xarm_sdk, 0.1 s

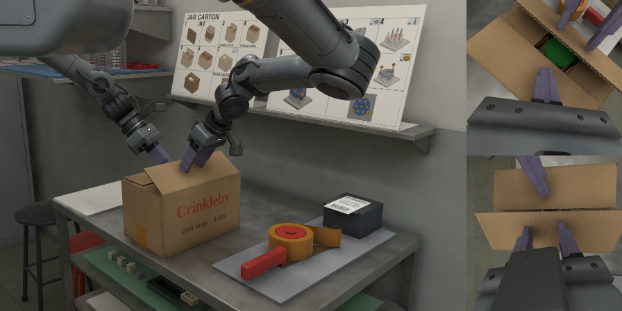R 525 -82 207, 22 53 -82, 92 -39 0, 46. L 566 -3 183, 1 -67 -74, -100 -1 0, 0. Base. Camera -523 -421 525, 94 21 -26, 22 -98 1
right.set_servo_cartesian([525.5, -81.9, 206.9, -179.8, -34.7, 67.2])
right.set_gripper_position(416)
left.set_servo_cartesian([566.3, -3.4, 182.6, -179.8, -42.3, -89.3])
left.set_gripper_position(0)
base.move(0.0, 0.0, 0.0)

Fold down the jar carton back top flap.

right.set_servo_cartesian([539.5, -81.0, 192.7, -179.9, -34.8, 67.2])
right.set_gripper_position(427)
left.set_servo_cartesian([563.2, -4.4, 176.6, -180.1, -42.1, -89.2])
left.set_gripper_position(2)
